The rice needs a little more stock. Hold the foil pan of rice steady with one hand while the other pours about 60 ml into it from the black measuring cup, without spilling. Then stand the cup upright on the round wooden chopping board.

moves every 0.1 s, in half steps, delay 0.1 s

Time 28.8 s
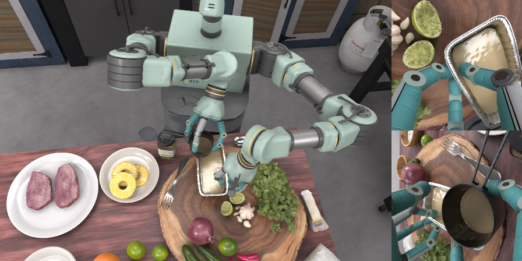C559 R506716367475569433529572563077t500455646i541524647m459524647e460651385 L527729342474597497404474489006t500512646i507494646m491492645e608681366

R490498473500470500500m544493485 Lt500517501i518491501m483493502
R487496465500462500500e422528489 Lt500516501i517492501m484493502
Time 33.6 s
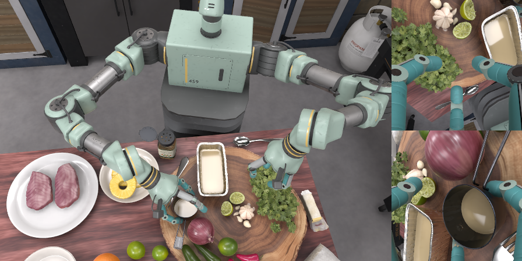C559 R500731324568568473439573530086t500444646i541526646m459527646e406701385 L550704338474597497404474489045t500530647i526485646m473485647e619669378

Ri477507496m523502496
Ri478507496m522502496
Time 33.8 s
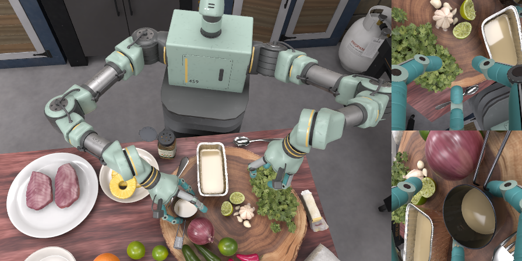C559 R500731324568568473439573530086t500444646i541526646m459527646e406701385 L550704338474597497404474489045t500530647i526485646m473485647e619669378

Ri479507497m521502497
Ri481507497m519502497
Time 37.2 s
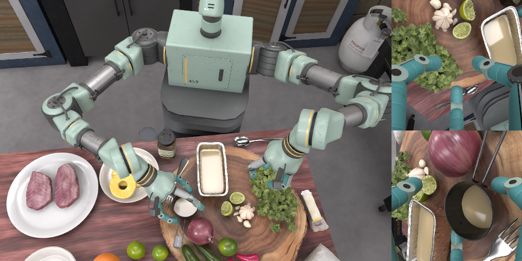C559 R497728325568568474439573531095t500444646i548528646m452528647e405700386 L549703338474597497404474489045t500530647i526485646m473485647e619669378

R473426512
R474408514e494446513
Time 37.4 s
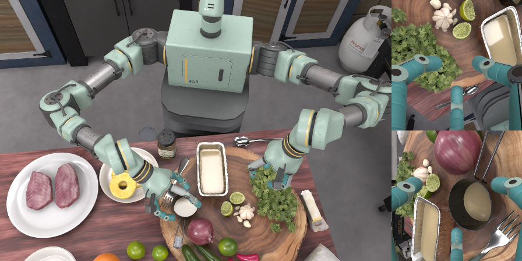C559 R495723326568568473439573531095t500444646i548528646m452528647e403698387 L549703338474597497404474489045t500530647i526485646m473485647e619669378

R476396513
R476392513
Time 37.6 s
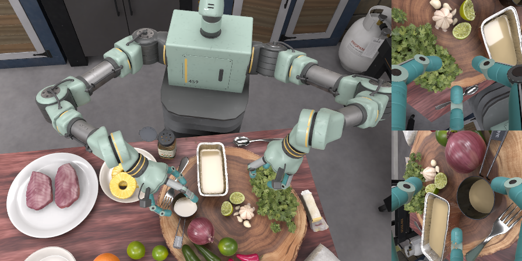C559 R492715327568568473439573531095t500444646i548528646m452528647e402693388 L549703338474597497404474489045t500530647i526485646m473485647e619669378

R479402511
R483422508
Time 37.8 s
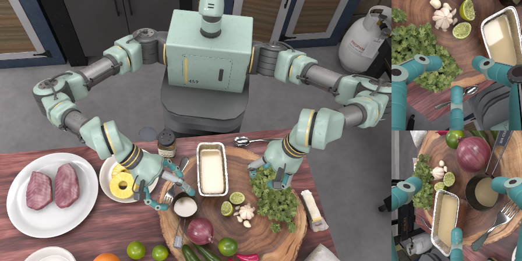C559 R490705328568568473439573531095t500444646i548528646m452528647e402687390 L549703338474597497404474489045t500530647i526485646m473485647e619669378

R491450505
R495474505
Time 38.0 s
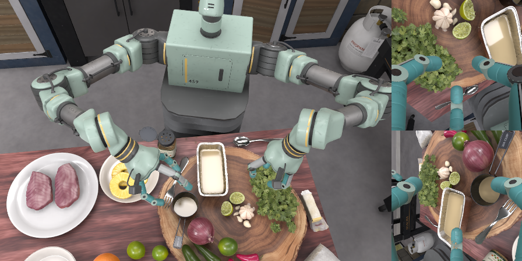C559 R489698328568568473439573531095t500444646i548528646m452528647e402683391 L549703338474597497404474489045t500530647i526485646m473485647e619669378

hold
hold
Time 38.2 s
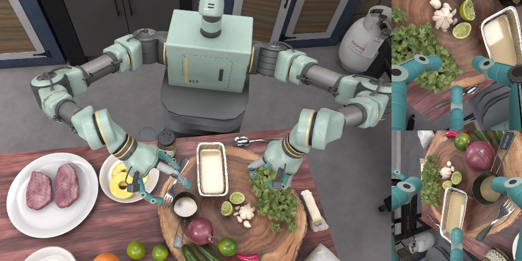C559 R488696328568569474439573531095t500444646i548528646m452528647e403681391 L549703338474597497404474489045t500530647i526485646m473485647e619669378

R500498502
hold
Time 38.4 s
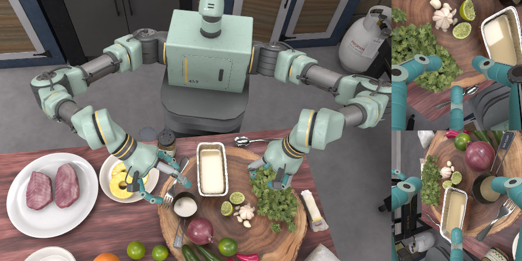C559 R488696328568569474439573531095t500444646i548528646m452528647e403681391 L549703338474597497404474489045t500530647i526485646m473485647e619669378

hold
hold
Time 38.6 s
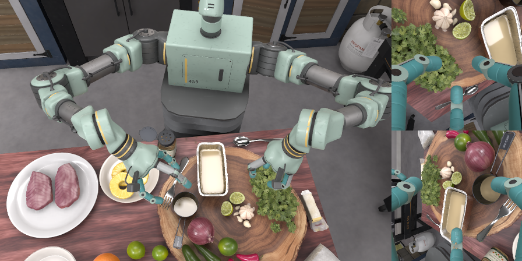C559 R488696328568568473439573531095t500444646i548528646m452528647e403681391 L549703338474597497404474489045t500530647i526485646m473485647e619669378

R500500502
hold
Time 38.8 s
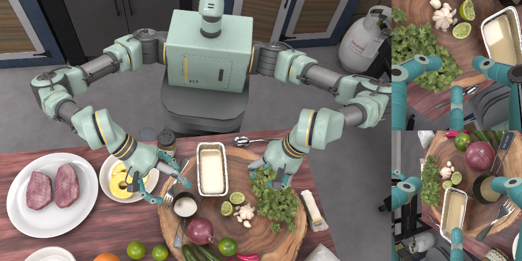C559 R488696328568568473439573531095t500444646i548528646m452528647e403681391 L549703338474597497404474489045t500530647i526485646m473485647e619669378

hold
R500498502
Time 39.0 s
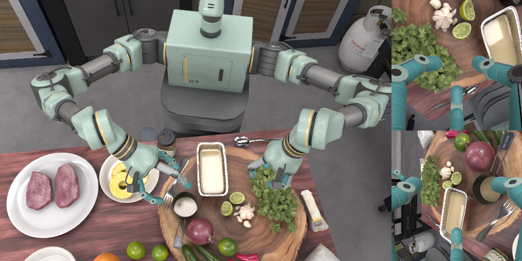C559 R488696328568568473439573531095t500444646i548528646m452528647e403682391 L549703338474597497404474489045t500530647i526485646m473485647e619669378

hold
hold
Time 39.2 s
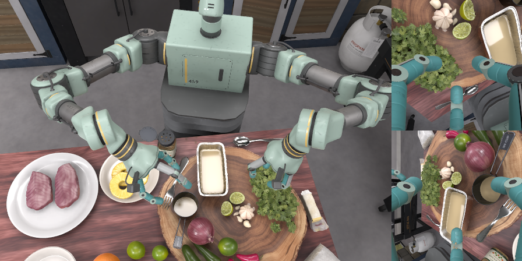C559 R488697328568568473439573531095t500444646i548528646m452528647e403682391 L549703338474597497404474489045t500530647i526485646m473485647e619669378

hold
hold
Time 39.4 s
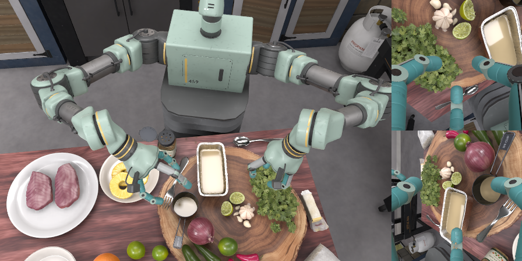C559 R488697328568568473439573531095t500444646i548528646m452528647e403682391 L549703338474597497404474489045t500530647i526485646m473485647e619669378

hold
hold
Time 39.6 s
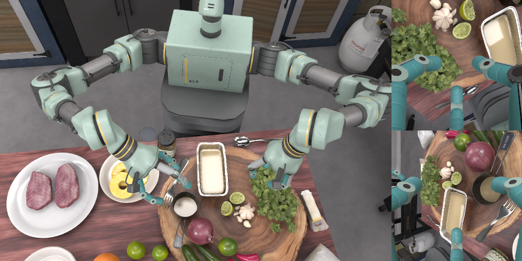C559 R488697328568568473439573531095t500444646i548528646m452528647e403682391 L549703338474597497404474489045t500530647i526485646m473485647e619669378

hold
hold
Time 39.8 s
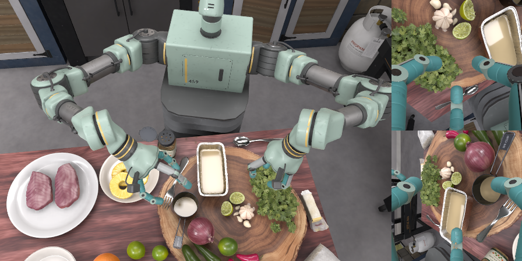C559 R488697328568568473439573531095t500444646i548528646m452528647e403682391 L549703338474597497404474489045t500530647i526485646m473485647e619669378

hold
hold
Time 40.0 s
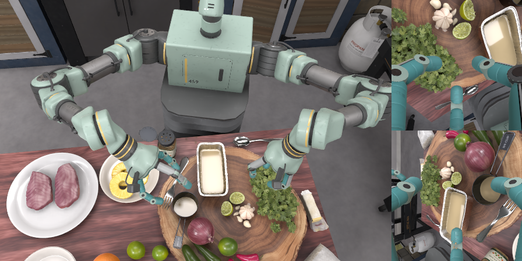C559 R488697328568568473439573531095t500444646i548528646m452528647e403682391 L549703338474597497404474489045t500530647i526485646m473485647e619669378

hold
hold
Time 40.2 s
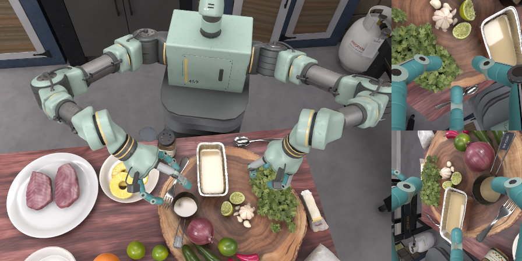C559 R488697328568568473439573531095t500444646i548528646m452528647e403682391 L549703338474597497404474489045t500530647i526485646m473485647e619669378

hold
hold
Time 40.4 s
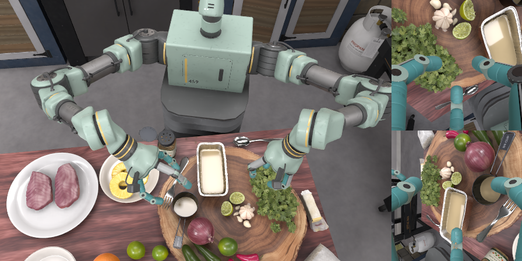C559 R488697328568568473439573531095t500444646i548528646m452528647e403682391 L549703338474597497404474489045t500530647i526485646m473485647e619669378

done
